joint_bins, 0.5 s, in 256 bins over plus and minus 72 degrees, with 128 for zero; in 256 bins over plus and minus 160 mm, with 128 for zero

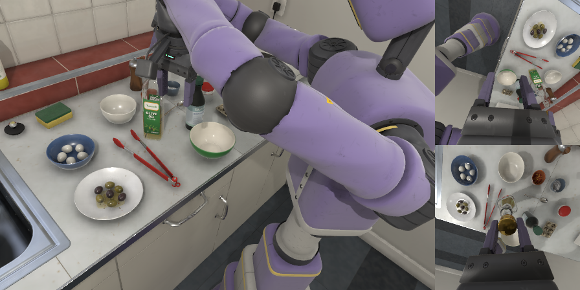R joints 74 61 -44 78 65 -101 -155, 416 -379 333, 29 -11 -95, -33 -94 1, 31. L joints 115 -2 -91 65 -67 98 -51, 350 -69 386, -1 1 -100, 86 -50 -1, 44. Torso joints 548. Camera 334 401 706, -12 -72 -68, -99 4 14

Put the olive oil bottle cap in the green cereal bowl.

102 177 138 179 162 141 147 89 128 128 128 128 128 128 128 166 128
